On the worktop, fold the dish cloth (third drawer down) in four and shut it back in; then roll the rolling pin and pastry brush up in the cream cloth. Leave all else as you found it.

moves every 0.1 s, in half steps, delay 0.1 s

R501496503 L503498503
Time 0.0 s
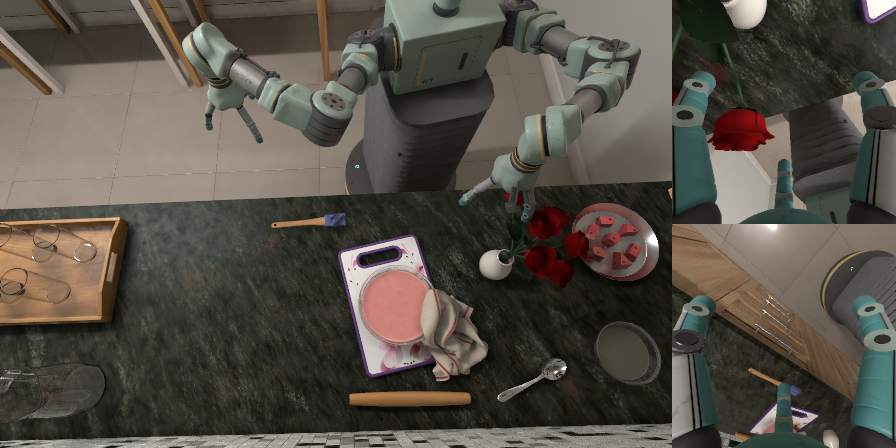C569 R427703404500600500598500521142t500418647i571541647m429541647e487661374 L585702347500600500402500479142t500582647i571459647m429459647e633657397

B498496499
B493485496
B485470493
B479458490
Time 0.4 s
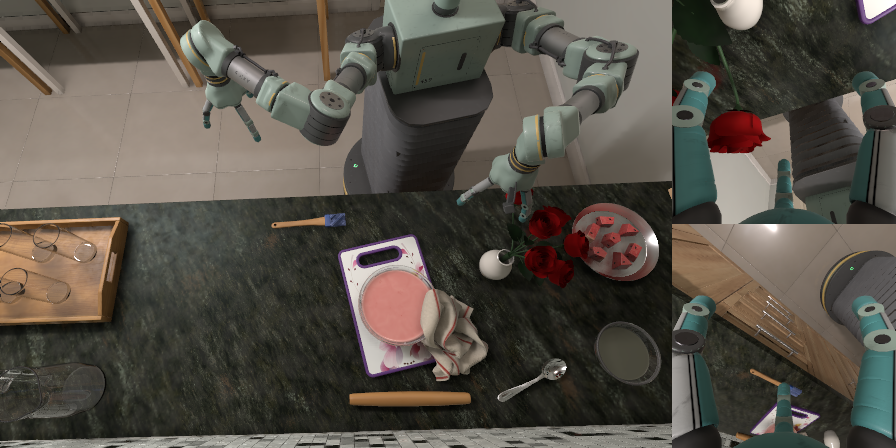C569 R424701405499600500598501521142t500418647i571541647m429541647e484661375 L582703347499600500402499479142t500582647i571459647m429459647e630657397

B475451487
B475450486
B477454488
B483464491
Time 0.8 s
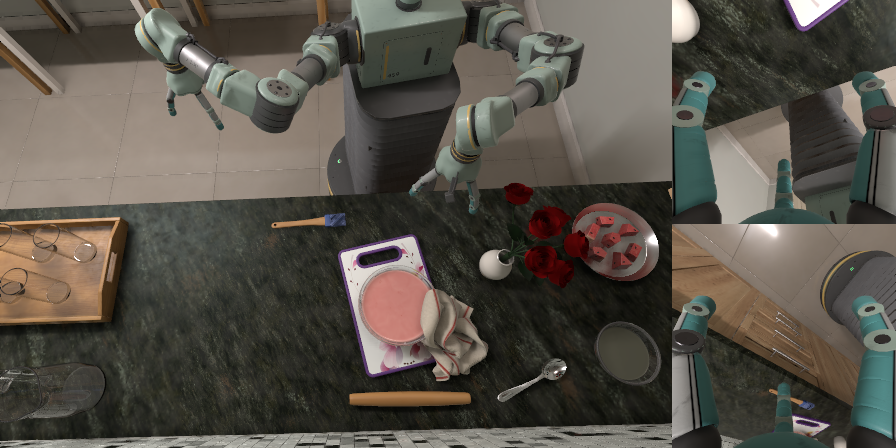C569 R397703417501600500599499517142t500418647i571541647m429541647e459661383 L553702353501600500401501483142t500582647i571459647m429459647e607656401

B489478495
L515500500 B495491498
B495495499
B490490497
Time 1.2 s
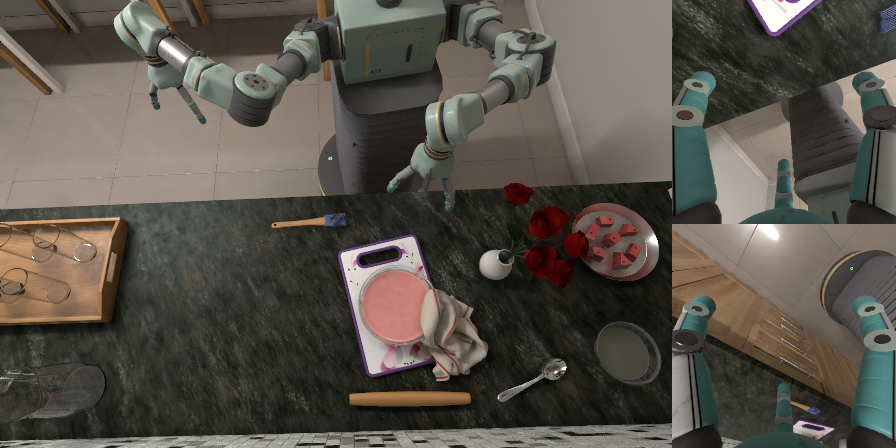C569 R389702421500600500599500516142t500418647i571541647m429541647e448661388 L544702355500600500401500484142t500582647i571459647m429459647e596657403

B483480495
B476472493
B470464492
B464459491
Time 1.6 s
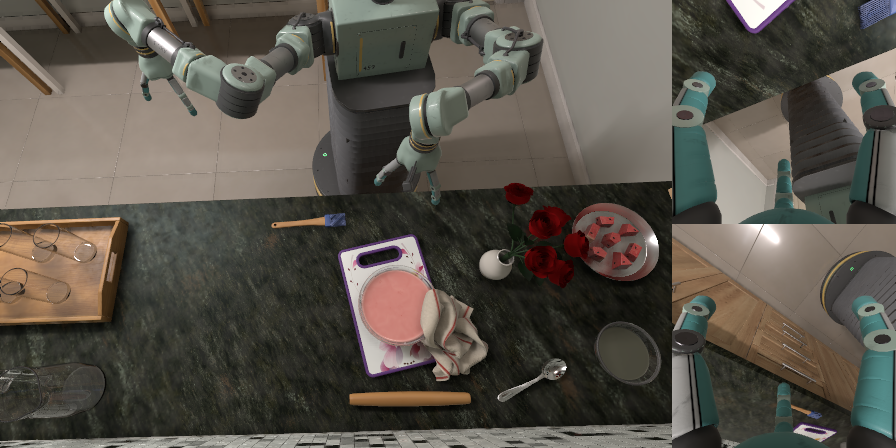C569 R379702429500600500599500514142t500418647i571541647m429541647e438661394 L533702361500600500401500486142t500582647i571459647m429459647e586656407

B460455490
R506496500 B457452489
B454449488
B452446488
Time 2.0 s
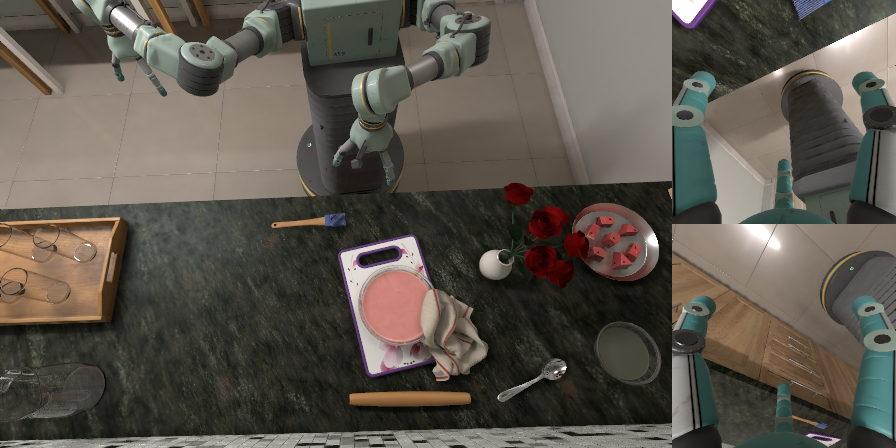C569 R356702448500600500599500511142t500418647i571541647m429541647e415661410 L507702375500600500401500489142t500582647i571459647m429459647e563656418

B452445487
B452445487
B453447488
B456450489
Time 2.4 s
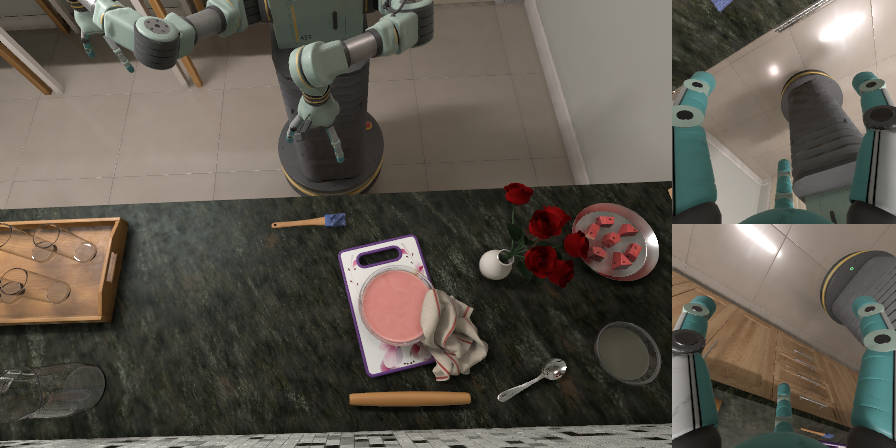C569 R328703470500600500600500508142t500418647i571541647m429541647e387661430 L477702392500600500400500492142t500582647i571459647m429459647e536656433

B459454489
B463459490
B468464492
B473470493
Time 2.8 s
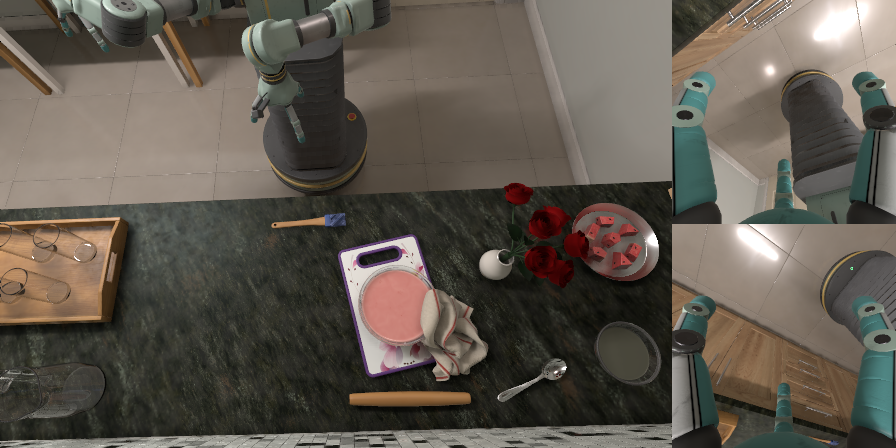C569 R308703490500600500600500505142t500418647i571541647m429541647e365661448 L454702407500600500400500495142t500582647i571459647m429459647e513657447

B479476494
B486483496
B493491498
hold
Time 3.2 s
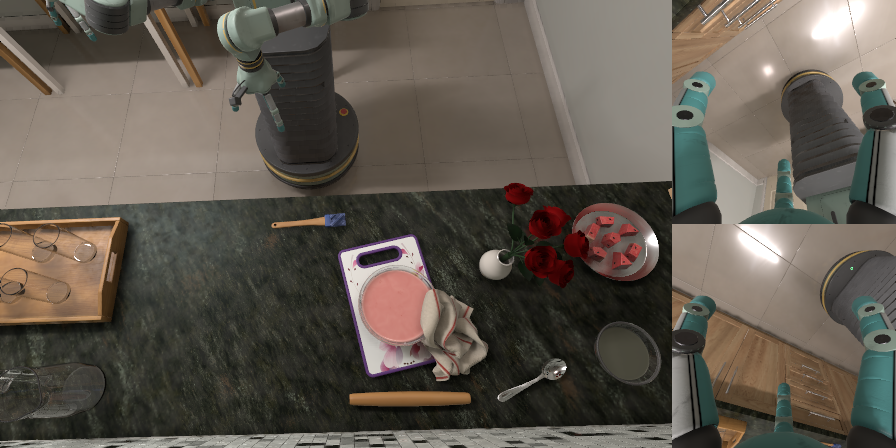C569 R297703500500600500600500503142t500418647i571541647m429541647e352661458 L443702415500600500400500497142t500582647i571459647m429459647e500657455

hold
hold
hold
hold
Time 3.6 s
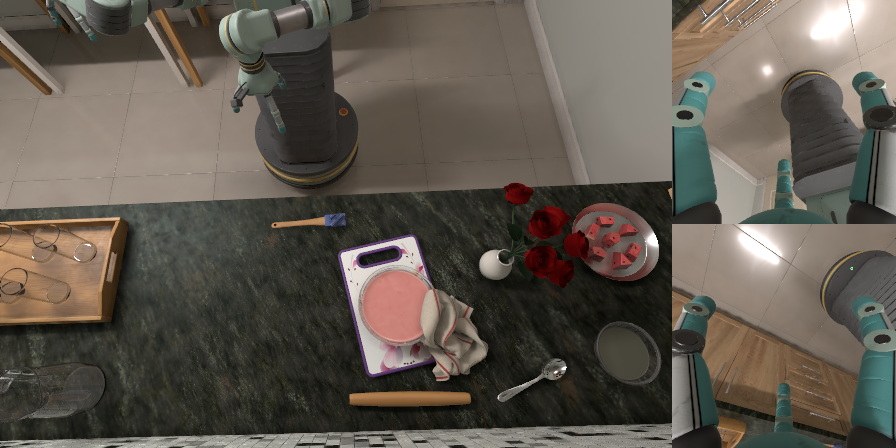C569 R298702499500600500600500503142t500418647i571541647m429541647e352661459 L444702414500600500400500496142t500582647i571459647m429459647e500657455

hold
hold
hold
R504496501 L504498501
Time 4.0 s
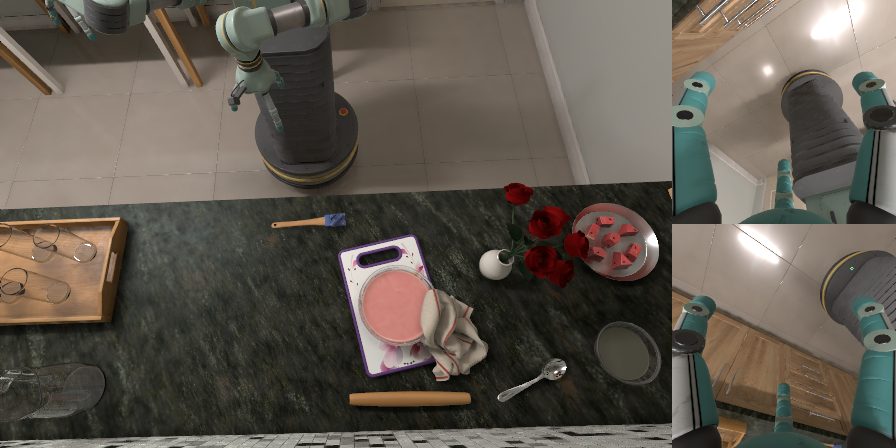C569 R297703500500600500600500503142t500418647i571541647m429541647e351661459 L443702415500600500400500497142t500582647i571459647m429459647e499656455

R503502503 L503502503
R500514504e501520498 L500514504e494518500
R501532503e501538498 L500532504e494536500
R501550503e501556496 L501550503e494556498
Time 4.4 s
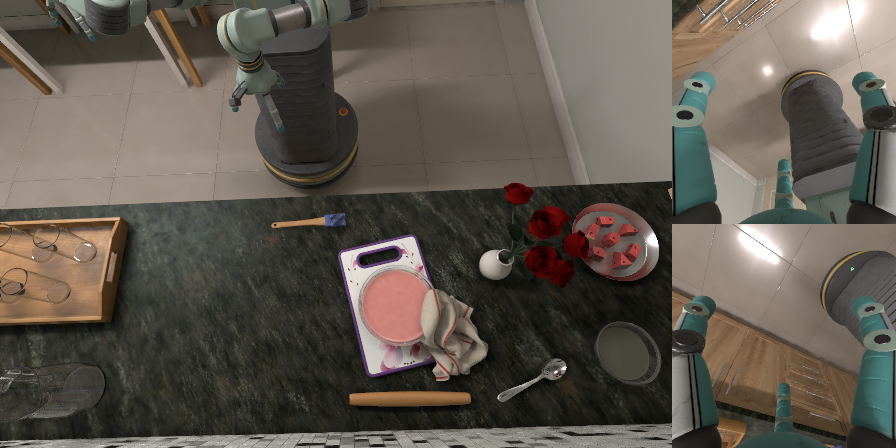C569 R297704499500600500600500503142t500418647i571541647m429541647e351662459 L443703415500600500400500497142t500582647i571459647m429459647e499657455

R502564501e500570494 L503564503e498566495
R504562501e500568496 L504564501e497566497
R503562503e500568496 L503564503e497566497
R503558503e501564496 L503558503e494564498
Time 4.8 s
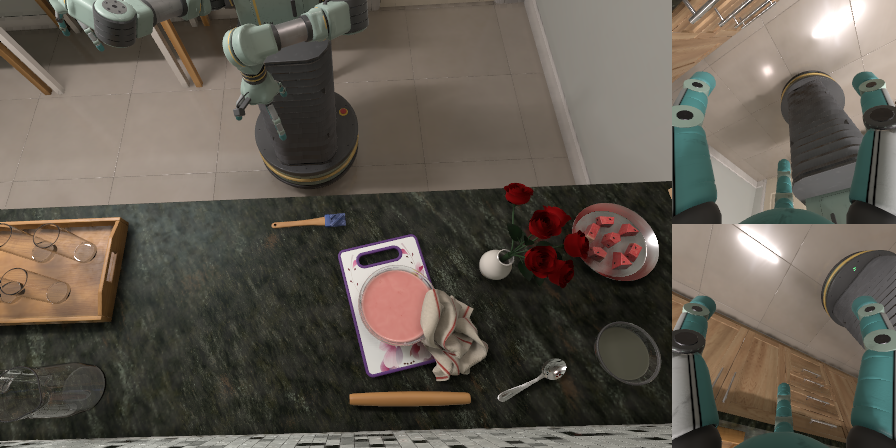C569 R297714499500600500600500503142t500418647i571541647m429541647e351671459 L443713415500600500400500497142t500582647i571459647m429459647e500666455

R501554503e501562498 L503554503e494562500
R501554503e501562498 L503554503e494562500
R502550501e503558499 L501550503e491558501
R503538503e504548501 L501540503e490548503
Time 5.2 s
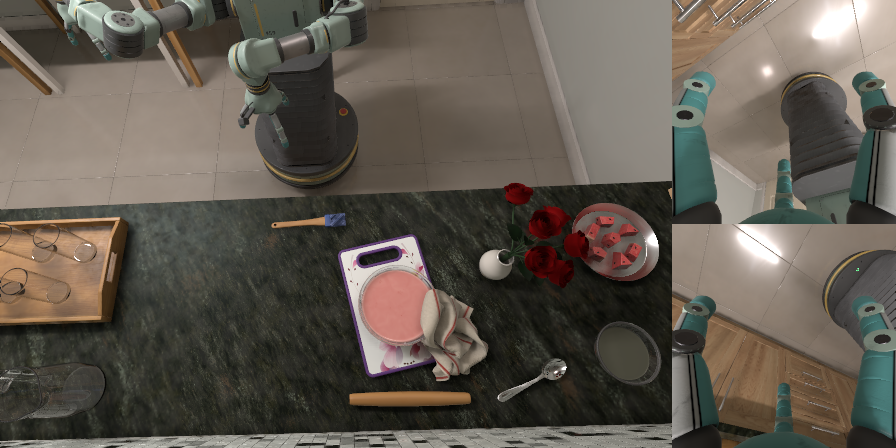C569 R297723499500600500600500503142t500418647i571541647m429541647e351680459 L443722415500600500400500497142t500582647i571459647m429459647e500675455

hold
hold
hold
R502498501
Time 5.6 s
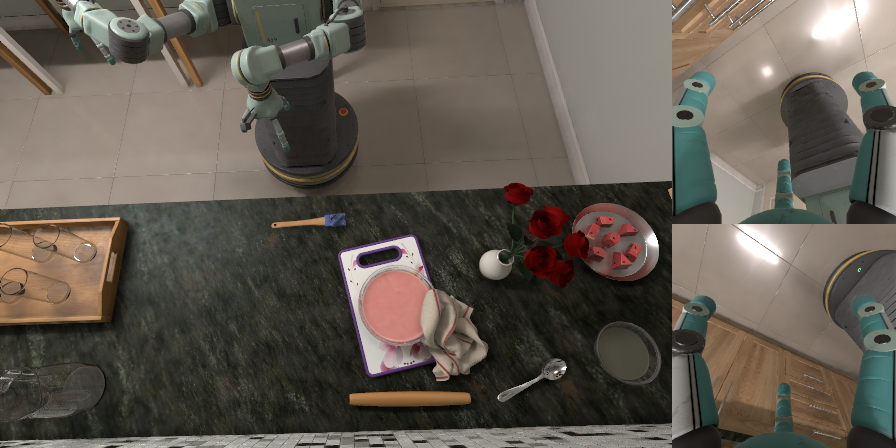C569 R298727500500600500600500503142t500418647i571541647m429541647e351685459 L443726415500600500400500497142t500582647i571459647m429459647e499681455

hold
hold
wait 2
R502498505500502500500
R502498507502504501500
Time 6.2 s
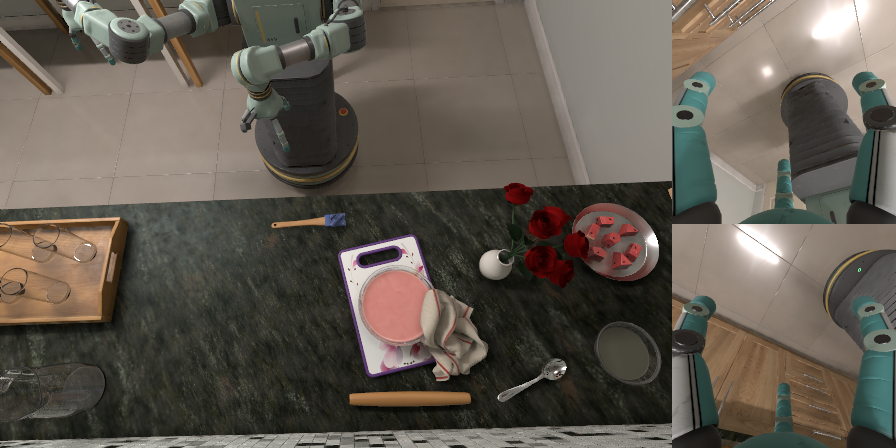C569 R298727499500600500600500503142t500418647i571541647m429541647e351686459 L443726415500600500400500497142t500582647i571459647m429459647e499681455

R500498511506510502500
R499498514509514504500
R499496519511520504500
R497496525515526506500
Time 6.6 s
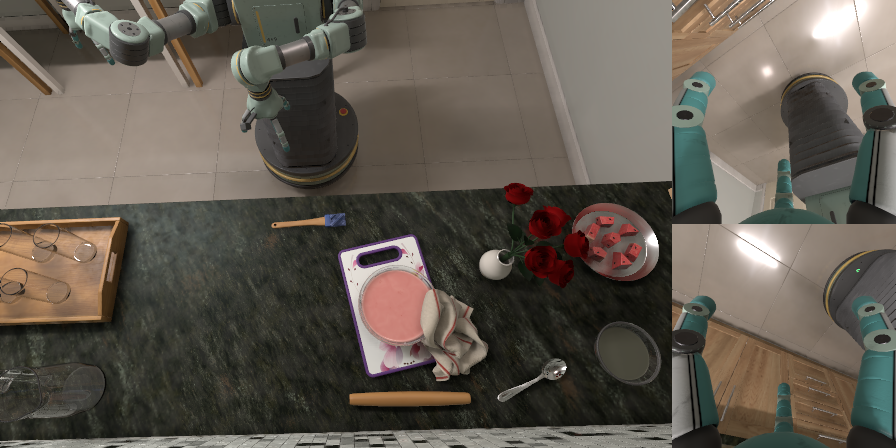C569 R297727501499600503600501498142t500418647i571541647m429541647e350687459 L443726415500600500400500497142t500582647i571459647m429459647e499681455

R497494529519532507500
R497492533522538509500
R499488536525544512500
R498486538528548516500e485560488
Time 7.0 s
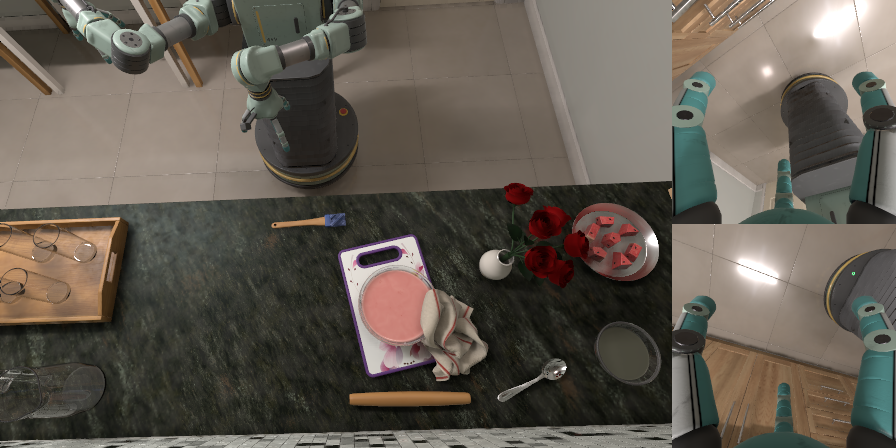C569 R296726505497599513598506481142t500418647i571541647m429541647e348693457 L443726415500600500400500497142t500582647i571459647m429459647e499681455

R499482540531552519500
R500478543533556524500
R502472544536560529500
R503468542538564534500e478588496
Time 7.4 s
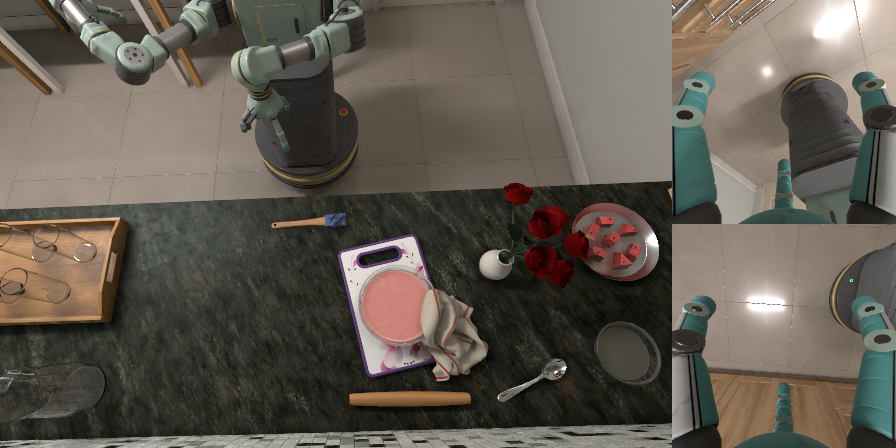C569 R296724512493595531588521457142t500418647i571541647m429541647e346702456 L443726415500600500400500497142t500582647i571459647m429459647e499681455

R506462539539566541500
R508456535542568547500
R512450530543568554500e471602512
R515446523547568562500e471606519
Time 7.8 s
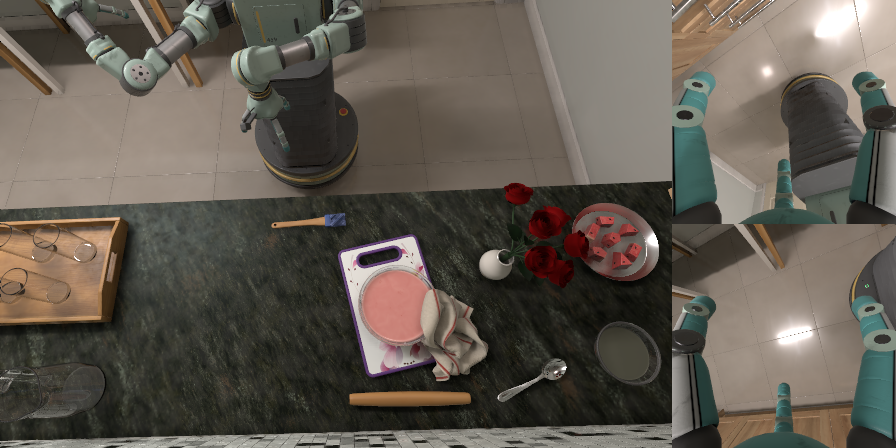C569 R296718518489583554561549437142t500418647i571541647m429541647e341716456 L443726415500600500400500497142t500582647i571459647m429459647e499681455

R517444516547566570500e471606525
R524440505549562577500e473608530
R527440496550558585500e469608539
R530438484552554592500e468606548
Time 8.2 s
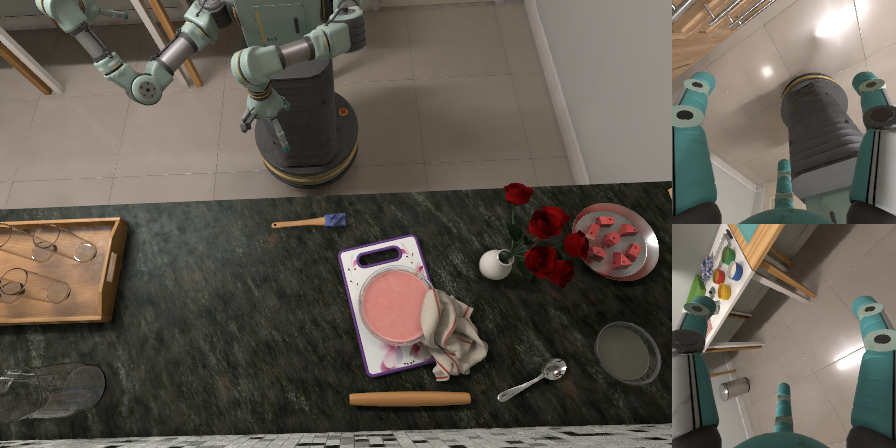C569 R299709521485561578514579440142t500418647i571541647m429541647e336732459 L443726415500600500400500497142t500582647i571459647m429459647e499681455

R534440473553548601500e466604558
R538444459555540606500e466598564
R542452448555530612500e465592572
R547462437555520616500e466590579
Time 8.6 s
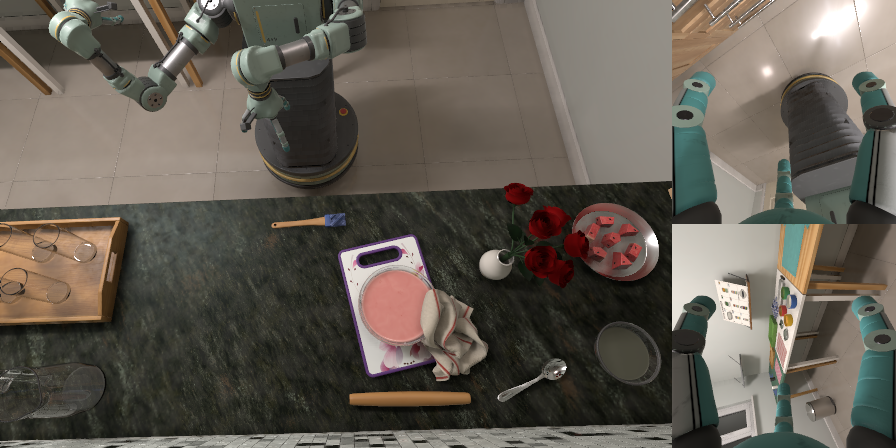C569 R304699517483527595456584469142t500418647i571541647m429541647e331748467 L443726415500600500400500497142t500582647i571459647m429459647e499681455

R548472427558508620500e466582586
R552484417560498621500e466576590
R555498410563488622500e467568594
R563514402565476623500e467558599
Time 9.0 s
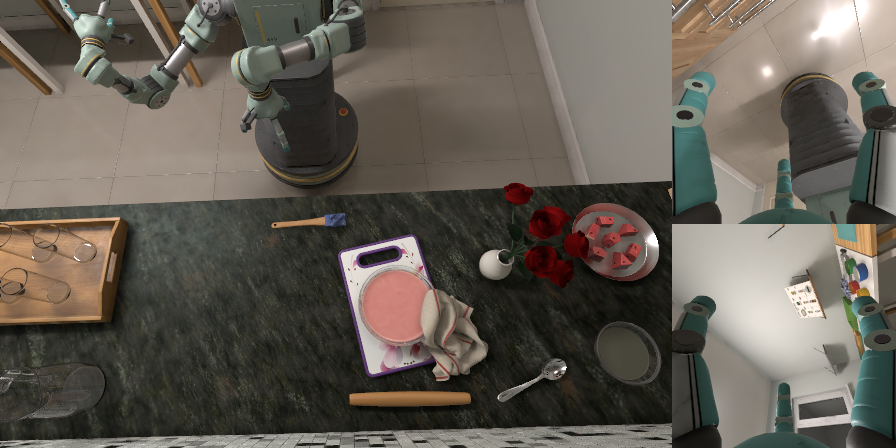C569 R311694505484485598411546493142t500418647i571541647m429541647e325761481 L443726415500600500400500497142t500582647i571459647m429459647e499681455

R581532392573466626500e470550602
R619554379580460629500e475542596
R669576371585468628500e485534576
R720600374579484622500e498528542
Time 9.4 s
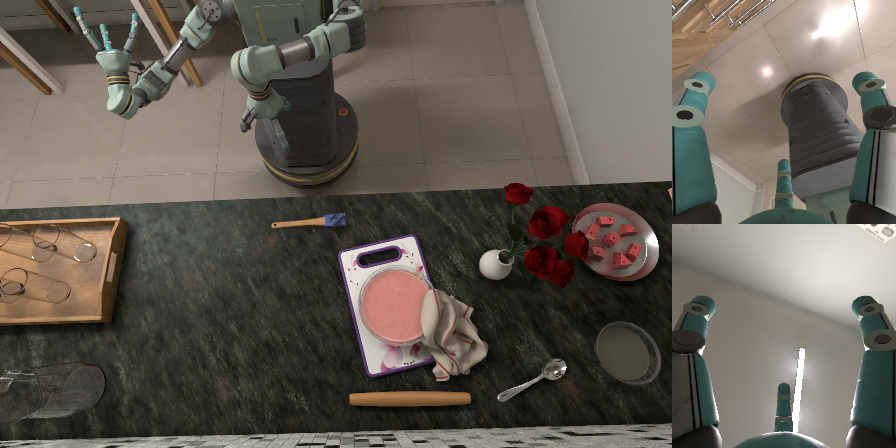C569 R325697487495441580403484482142t500418647i571541647m429541647e320770497 L443726415500600500400500497142t500582647i571459647m429459647e499681455

R758618387562504615500
R781636405536520609500
R783648427512526606500e530508452
R769656452489524603500e532496435
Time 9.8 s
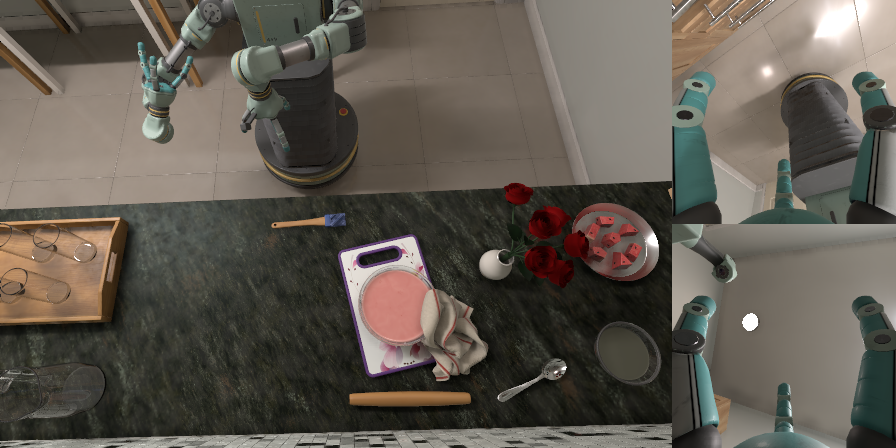C569 R370718467543429556431434470142t500418647i571541647m429541647e322775499 L443726415500600500400500497142t500582647i571459647m429459647e499681455

R744658476474516599500e531484426
R710658497462506597500e529474421
R676654512454496594500e528464419
R641648519449490591500e526454418
